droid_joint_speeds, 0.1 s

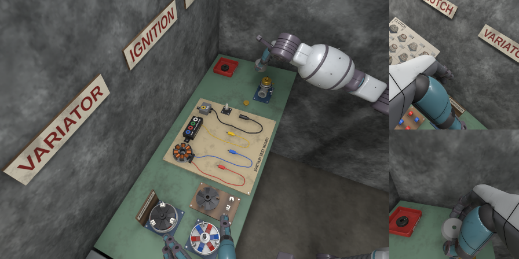R joints -2 50 30 106 12 -97 103, 457 -817 165, 38 -16 -91, -38 -92 0, 51, tips 22 21 153, 33 92 154, 9 93 154. L joints 26 17 -24 138 5 -75 91, 597 5 315, 47 -75 -46, -86 -51 -3, 119, tips 21 13 152, 30 -130 154, 6 -130 154. Torso joints 553. Base. Camera 537 133 921, 17 -56 -81, -98 -20 -7

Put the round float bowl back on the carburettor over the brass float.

[-0.38, -0.18, 0.27, 0.34, 0.10, 0.21, -0.21, 0.69, 0.000, 0.000, 0.000, 0.000, 0.000, 0.000, 0.000, 0.000, 0.000, 0.02, -0.01, 0.00, -0.01, 0.00, 0.00, 0.00, 0.00, 0.000, 0.000, 0.000, 0.000, 0.000, 0.000, 0.000, 0.000, 0.000, -0.002, 0.000, 0.000, 0.00]
